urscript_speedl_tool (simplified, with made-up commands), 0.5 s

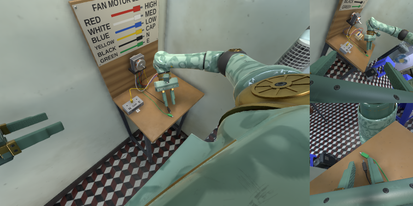R 77 497 374, 21 74 -63, -95 1 -31, 29. L -268 272 145, 57 38 73, 81 -38 -44, 110. Base. Camera 557, 0 80 60, 100 0 0

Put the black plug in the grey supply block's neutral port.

right: speedl(in_tool([-0.035, 0.004, 0.037, 0.03, 0.00, -0.06]), a=5)
right: rq_move(188)
left: speedl(in_tool([0.000, 0.000, 0.000, 0.00, 0.00, 0.00]), a=5)
left: rq_move(0)
set_base([0.000, 0.000, 0.000])
